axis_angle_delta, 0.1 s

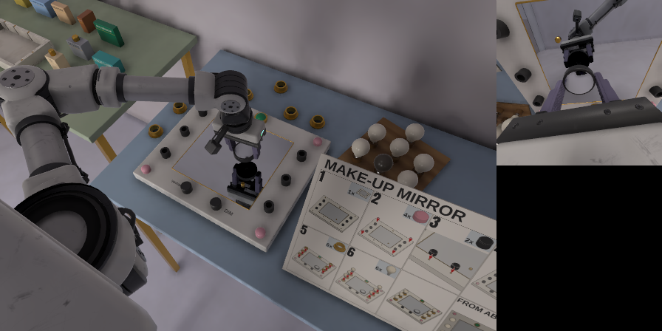R 650 52 86, 12 1 -99, -14 99 -1, 56. Base. Camera 243 -260 787, 44 33 -83, 53 -85 -6

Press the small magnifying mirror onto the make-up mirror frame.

position: -2.3 -1.7 -0.7; rotation: 0.02 0.08 -1.00 5.4; gripper: 4.7
